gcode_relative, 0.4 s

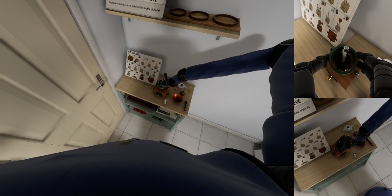R 785 -64 151, 58 24 -78, 40 -92 1, 72, tips 0 -47 177, 15 47 178, -15 48 178. Base. Camera 126 3 930, 51 7 -86, 13 -99 0

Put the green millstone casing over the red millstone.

G91 G1 X0.8 Y0.6 Z-30.8 A0.0 B0.0 C0.0 S57.8
